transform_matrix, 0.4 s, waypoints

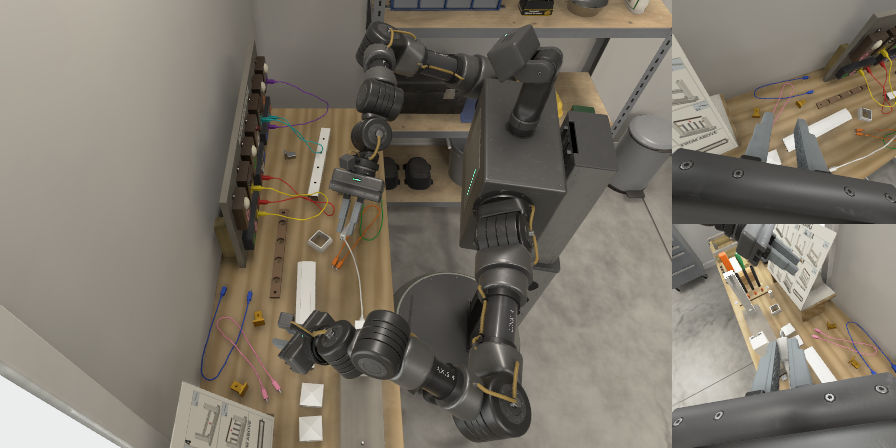R 409 305 1236, 12 80 -58, 99 -15 0, 12. L 491 545 1176, 64 -30 -71, -42 -91 0, 26. Base. Camera 316 911 2101, 11 -58 -81, -98 -18 0
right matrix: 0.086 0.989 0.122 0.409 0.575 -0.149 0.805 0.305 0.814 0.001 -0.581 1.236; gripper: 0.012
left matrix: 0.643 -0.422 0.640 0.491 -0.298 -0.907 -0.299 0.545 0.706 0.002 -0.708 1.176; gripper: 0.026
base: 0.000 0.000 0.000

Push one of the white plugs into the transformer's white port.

right matrix: 0.127 0.973 0.195 0.410 0.524 -0.232 0.819 0.307 0.842 -0.002 -0.540 1.345; gripper: 0.000
left matrix: 0.642 -0.422 0.640 0.491 -0.298 -0.907 -0.299 0.545 0.706 0.002 -0.708 1.176
